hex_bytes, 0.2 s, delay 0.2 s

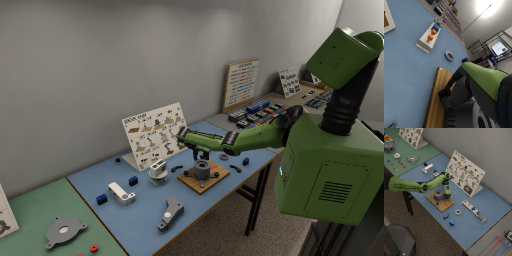R 99 784 1080, 9 98 -18, 87 1 49, 10, tips 13 28 125, 17 62 126, 7 44 73, -10 41 65. Base. Camera 826, 3 46 89, 100 -6 0

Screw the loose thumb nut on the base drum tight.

800800800800800800CF67C07EB80083280E801800800800800800800800800800
